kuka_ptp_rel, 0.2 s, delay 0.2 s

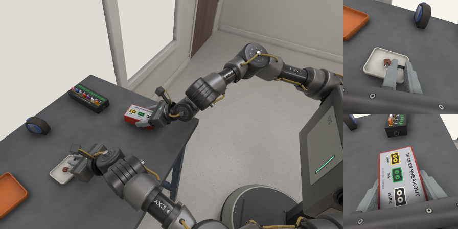R joints 106 -10 -109 62 -61 -28 -19, 749 45 892, 82 0 -57, 0 -100 0, 70. L joints 89 29 -79 54 -40 -20 -85, 871 306 896, 84 -8 -53, -9 -100 0, 14. Torso joints 530. Camera 477 545 1524, 20 -65 -73, -94 -35 5

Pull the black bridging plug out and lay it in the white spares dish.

R: GRIP(59.8)
L: PTP_REL {A1 -0.21, A2 0.03, A3 -0.03, A4 -0.03, A5 0.15, A6 0.06, A7 -0.03}
L: GRIP(25.8)
